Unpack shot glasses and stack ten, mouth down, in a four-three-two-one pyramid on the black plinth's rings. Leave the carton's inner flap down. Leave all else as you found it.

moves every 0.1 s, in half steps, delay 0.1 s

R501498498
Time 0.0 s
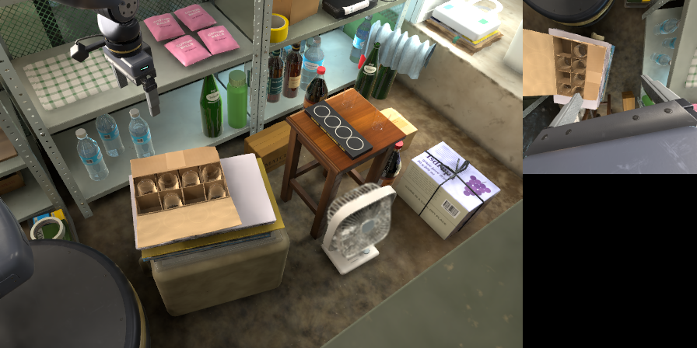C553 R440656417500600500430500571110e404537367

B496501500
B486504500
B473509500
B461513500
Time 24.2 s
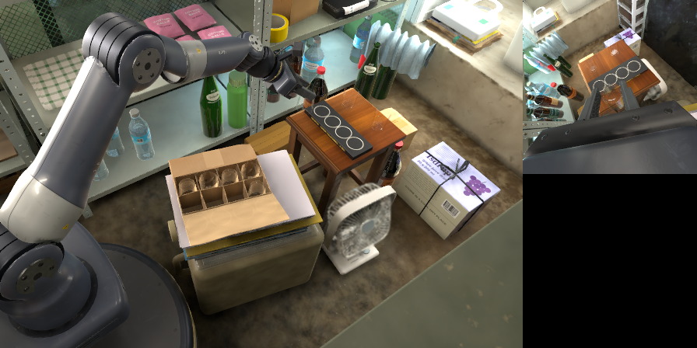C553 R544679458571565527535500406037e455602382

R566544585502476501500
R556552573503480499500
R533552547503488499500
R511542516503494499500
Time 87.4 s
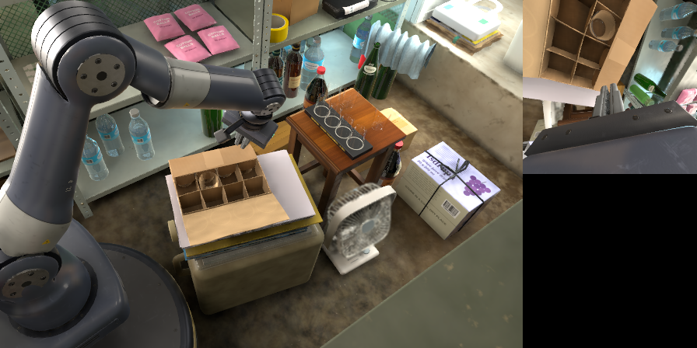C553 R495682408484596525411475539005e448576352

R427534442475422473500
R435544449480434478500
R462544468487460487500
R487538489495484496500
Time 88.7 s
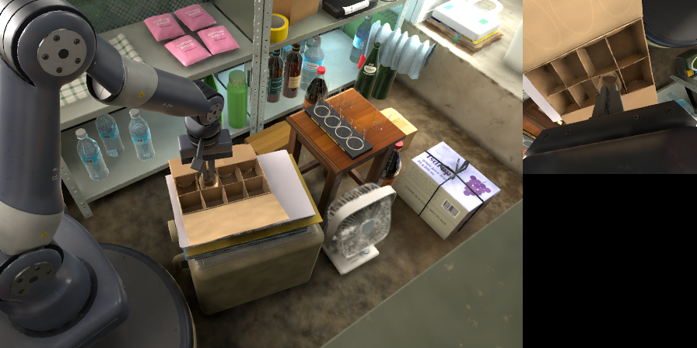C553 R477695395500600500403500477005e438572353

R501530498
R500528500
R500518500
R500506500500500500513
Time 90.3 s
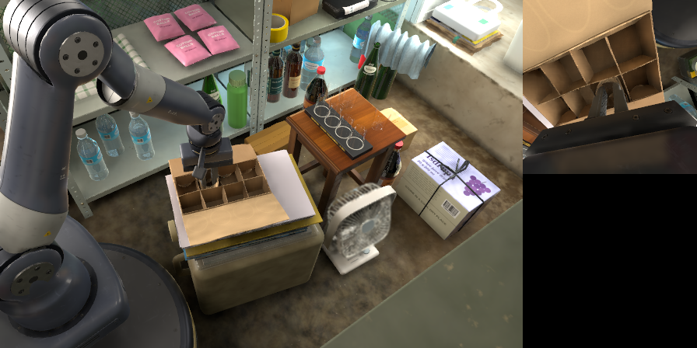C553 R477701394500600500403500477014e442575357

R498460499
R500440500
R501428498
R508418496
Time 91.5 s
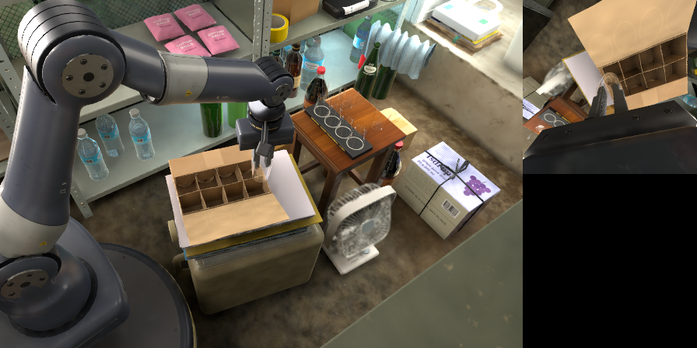C553 R515679389500600500403499477015e453578350

R602556486
R589572487
R568578491503500499500
R542568495
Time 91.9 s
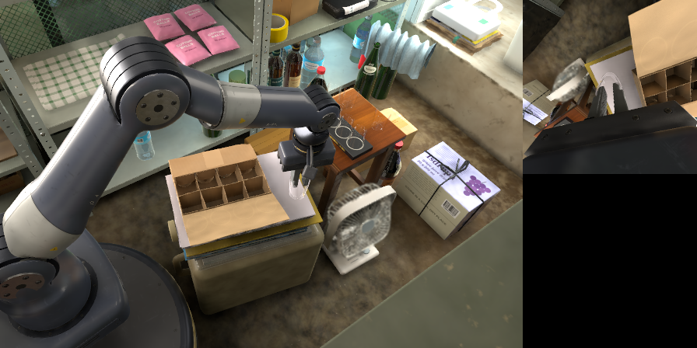C553 R533692387499600500403499477015e466588352

R516548497501500498500
R502524501
hold
hold
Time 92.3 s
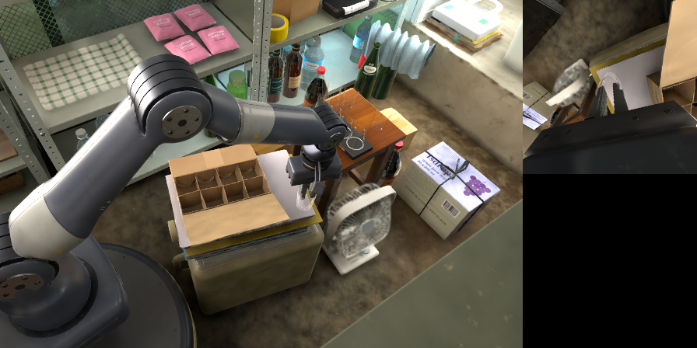C553 R536701386500600500403500477015e472596354

R500498500
hold
R501502498
R501506498
R500506500
R500502500
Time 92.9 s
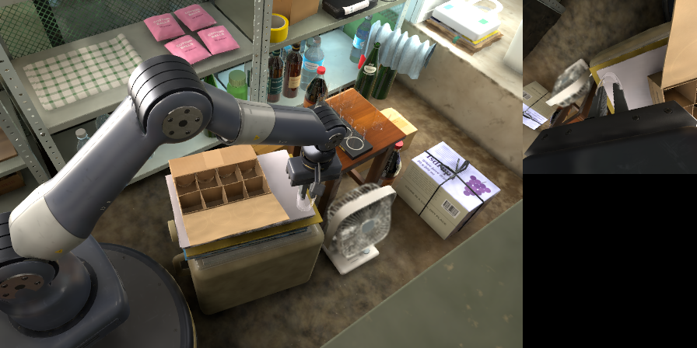C553 R537702386500600500403500477015e473596354

R500502500
R498504499
R498504499
R498504499
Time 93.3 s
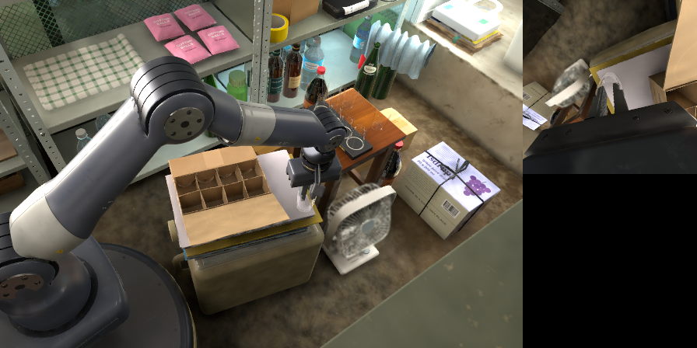C553 R537703386500600500403500477015e473597354

R500506500
R500498500
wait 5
R499498497500500500493
hold
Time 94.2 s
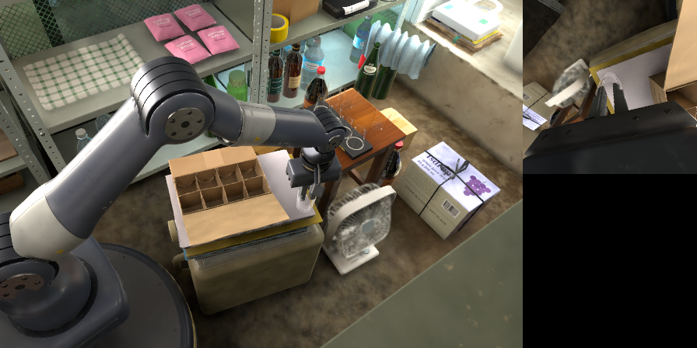C553 R537703386500600500403500477015e473597354

hold
hold
hold
hold
R500482500
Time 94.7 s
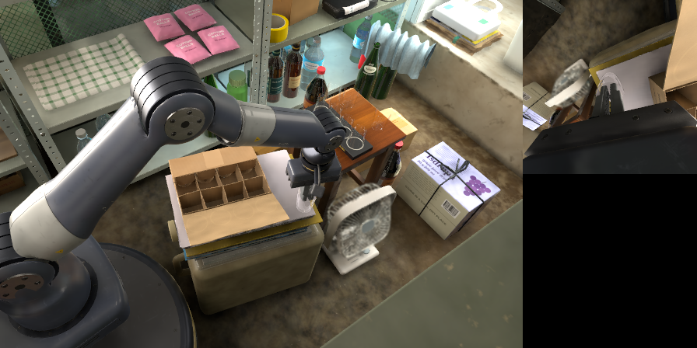C553 R537703386500600500403500477005e473597354

R498466499501500503500
R498458493509500516500
R499462485519500532540
R501474477535500546540
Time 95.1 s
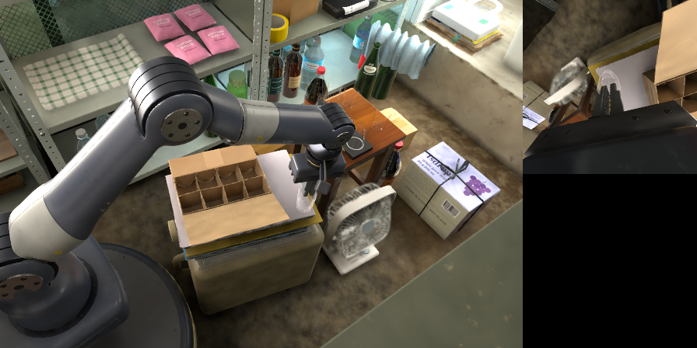C553 R537696385492600505403493477005e473595352

R501486473551502555540
R503498472564502553540
R503504478572504543540
R504512482578508532532
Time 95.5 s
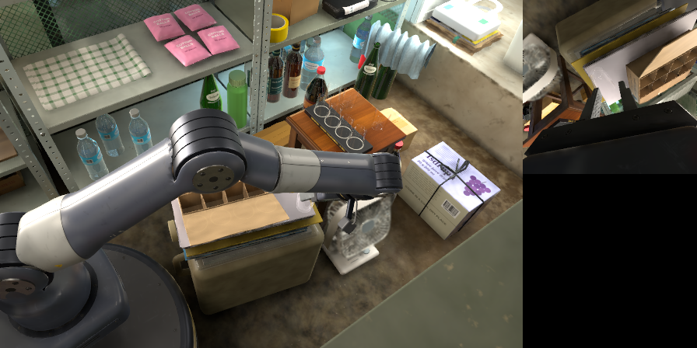C553 R537694380458581541410468470038e485607341

R503516486581512523500
R503518491582518513500
R504520493582524506500
R506524496579528497500
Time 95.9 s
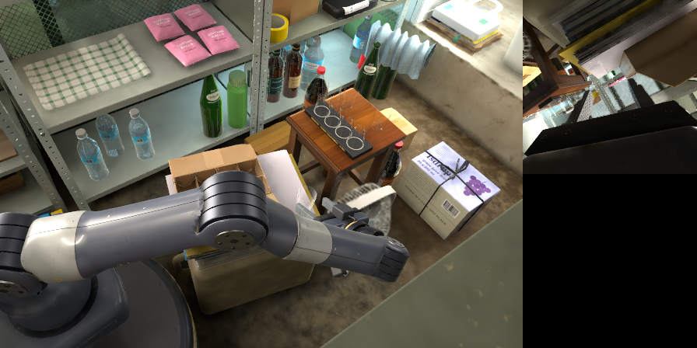C553 R538698377457529586410479462066e496628324

R503526497573532491500
R501522503554528489500
R501518504535520491500
R501510504516510495500
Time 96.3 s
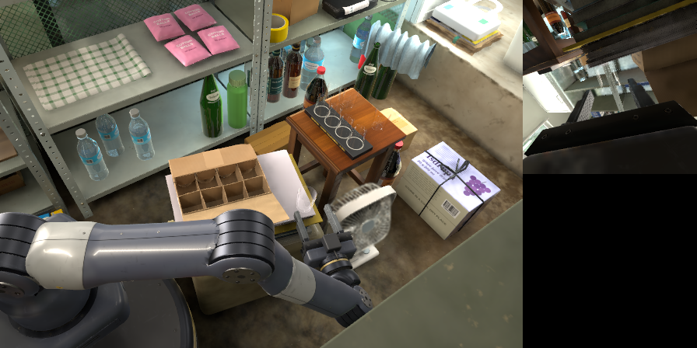C553 R539703377476493597403500476066e499641321

hold
hold
hold
R498500499
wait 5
R497498501
hold
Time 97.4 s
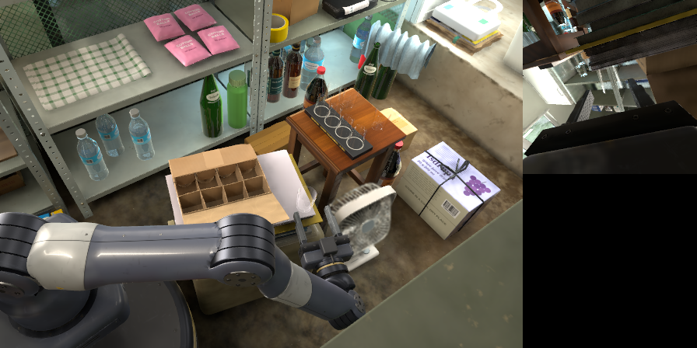C553 R539704377478492597403500477066e499642321

hold
hold
R495498515
R492498529
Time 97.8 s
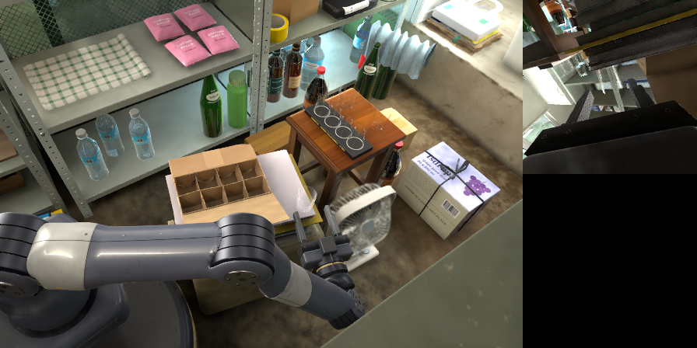C553 R539704378478492597403500478066e499642321

R489498539
R491498539
R491496539
R492498531
